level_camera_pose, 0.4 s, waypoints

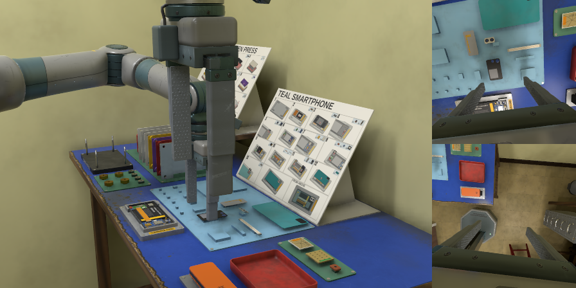R -23 167 548, 0 100 0, 35 0 -94, 128. L -42 434 1092, -1 100 0, 42 0 -91, 111. Base. Camera 1285, 0 25 97, 100 2 0
R494542387500600500535500406128 L490608523499600500542500409111 B500500500

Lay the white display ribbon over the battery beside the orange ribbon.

L514610517500600500542500409111
